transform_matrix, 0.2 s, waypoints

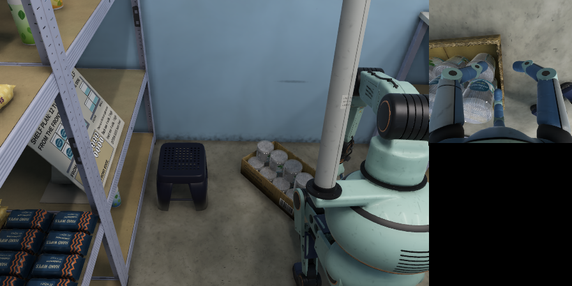R 403 -99 154, 2 0 -100, -100 2 -2, 60, tips 0 -34 147, 29 16 146, -43 19 145. Base. Camera -682 549 1393, 75 -7 -66, -8 -100 2
matrix: -0.016 -1.000 0.020 0.403 -1.000 0.016 -0.001 -0.099 0.001 -0.020 -1.000 0.154; gripper: 0.060; thumb: 0.000 -0.034 0.147; index: 0.029 0.016 0.146; middle: -0.043 0.019 0.145
base: 0.000 0.000 0.000

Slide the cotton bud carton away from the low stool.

matrix: 0.028 -0.999 0.018 0.402 -0.999 -0.028 0.019 -0.092 -0.019 -0.019 -1.000 0.203; gripper: 0.113; thumb: 0.000 -0.068 0.147; index: 0.059 0.033 0.146; middle: -0.061 0.034 0.145
